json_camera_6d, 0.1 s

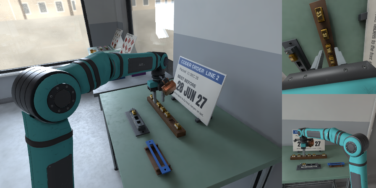R 100 34 929, 7 89 45, 95 -20 25, 36. Camera 524, -7 -89 -45
{"arm": {"position": [0.100, 0.034, 0.929], "rotation": [-0.317, -0.404, 0.858, 0.946, -0.203, 0.254], "gripper": 0.036}}

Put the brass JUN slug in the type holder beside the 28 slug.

{"arm": {"position": [0.101, 0.048, 0.937], "rotation": [-0.317, -0.404, 0.858, 0.946, -0.204, 0.253], "gripper": 0.036}}
